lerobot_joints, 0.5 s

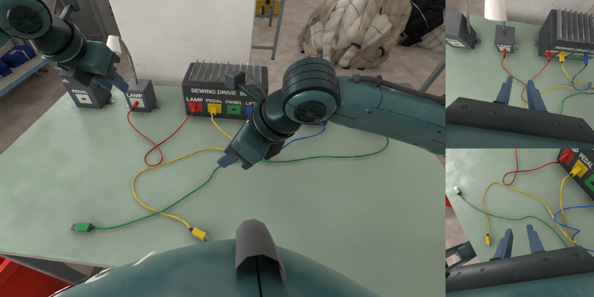R joints 76 28 -75 121 72 -75 22, 385 31 946, 19 47 -86, 93 -37 1, 30. L joints 77 67 -62 115 74 -83 37, 500 299 1012, 51 -7 -86, -13 -99 0, 30. Torso joints 348. Base. Head 7 48. Camera 107 9 1274, 66 8 -74, 12 -99 0
{"right_j1.pos": 76.1, "right_j2.pos": 28.4, "right_j3.pos": -75.4, "right_j4.pos": 120.7, "right_j5.pos": 72.0, "right_j6.pos": -74.6, "right_j7.pos": 21.7, "right_grip.pos": 27, "left_j1.pos": 77.1, "left_j2.pos": 67.5, "left_j3.pos": -61.6, "left_j4.pos": 115.1, "left_j5.pos": 73.7, "left_j6.pos": -82.6, "left_j7.pos": 37.5, "left_grip.pos": 27, "t1.pos": 348.4, "forward.pos": 0.0, "left.pos": 0.0, "turn_left.pos": 0.0, "pan.pos": 7.0, "tilt.pos": 48.1}

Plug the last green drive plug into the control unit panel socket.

{"right_j1.pos": 76.7, "right_j2.pos": 8.3, "right_j3.pos": -78.2, "right_j4.pos": 109.4, "right_j5.pos": 74.0, "right_j6.pos": -73.3, "right_j7.pos": 12.4, "right_grip.pos": 27, "left_j1.pos": 77.1, "left_j2.pos": 67.5, "left_j3.pos": -61.6, "left_j4.pos": 115.1, "left_j5.pos": 73.8, "left_j6.pos": -82.5, "left_j7.pos": 37.5, "left_grip.pos": 27, "t1.pos": 348.4, "forward.pos": 0.0, "left.pos": 0.0, "turn_left.pos": 0.0, "pan.pos": 7.0, "tilt.pos": 48.1}
